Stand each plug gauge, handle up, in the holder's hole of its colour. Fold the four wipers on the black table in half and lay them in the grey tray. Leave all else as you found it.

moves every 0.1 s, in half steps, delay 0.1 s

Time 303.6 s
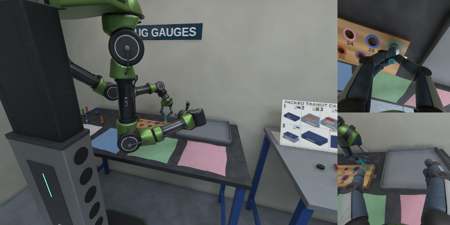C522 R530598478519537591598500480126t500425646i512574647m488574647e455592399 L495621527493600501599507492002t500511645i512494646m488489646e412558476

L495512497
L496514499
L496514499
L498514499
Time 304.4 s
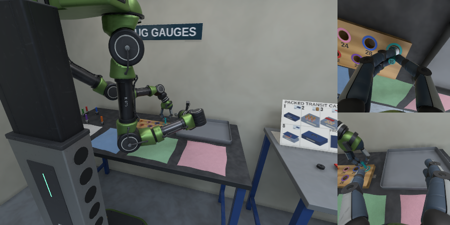C522 R530598478519537591598500480126t500425646i512574647m488574647e455592399 L495627527493600501599507492002t500511645i512494646m488489646e413557476

hold
L497500497t500496498i500501500m500506497
Lt500500501i500501500m500501500
Lt500502500i500498500m500499500
Lt500503500i500497500m500497500
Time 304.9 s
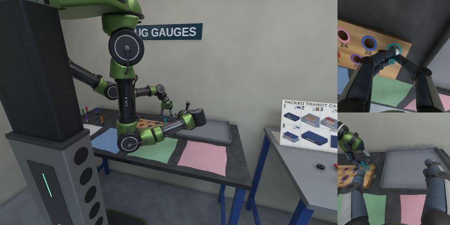C522 R530598478519537591598500480126t500425646i512574647m488574647e455592399 L495627527493600501599507492004t500512645i512494646m488488647e413557476

Lt500504500i500495500m500496500
L498498499t500508500i500486501m500492500
Lt500515500i500477500m500484500
Li500480500m500488500
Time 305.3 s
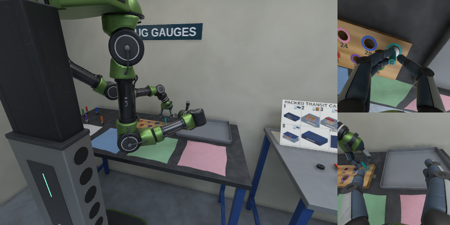C522 R530598478519537591598500480126t500425646i512574647m488574647e455592399 L495627527493600501599507492016t500518645i512487646m488482646e413557476

Lt500509500i500488500
Li500496500
hold
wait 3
L498490499
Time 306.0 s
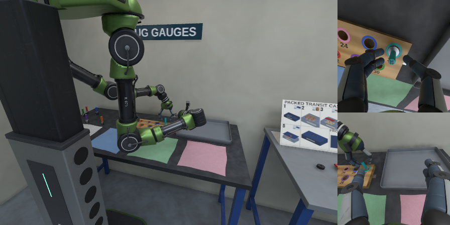C522 R530598478519537591598500480126t500425646i512574647m488574647e455592399 L495627527493600501599507492040t500529645i512471646m488472646e413557476

L498476499
L496456499
L496436499
L478426504500498500500
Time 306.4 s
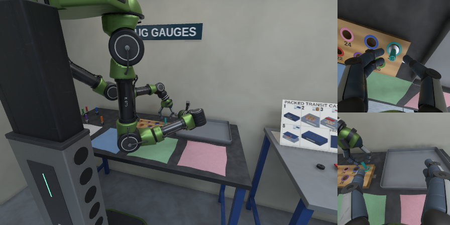C522 R530598478519537591598500480126t500425646i512574647m488574647e455592399 L495622527494600501599507492040t500529645i512471646m488472646e412558476

L449426511499492498500
L416442520501486496500
L391468527501482496500
L378488531499482496500
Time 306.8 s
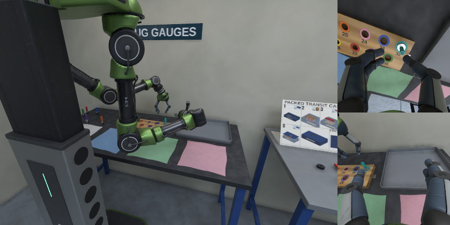C522 R530598478519537591598500480126t500425646i512574647m488574647e455592399 L485610530495600501600505497040t500529645i512471646m488472646e406564475

L374498532499480496500
L374500532499480496500
L376498532499480496500
L376498532499480498500
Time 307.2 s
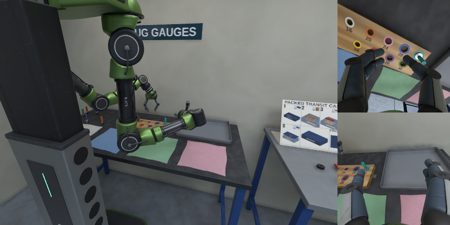C522 R530598478519537591598500480126t500425646i512574647m488574647e455592399 L464610536498600500600502509040t500529645i512471646m488472646e392574472

L376498532499480498500
L374500532499478498500
L374500532500476500500
L376500532500476500500
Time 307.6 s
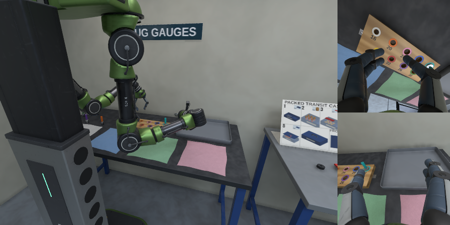C522 R530598478519537591598500480126t500425646i512574647m488574647e455592399 L442610542500600500598500522040t500529645i512471646m488472646e381580470

L376498532501474502500
L376498532501474502500
L376498532501474502500
L376500532500474500500
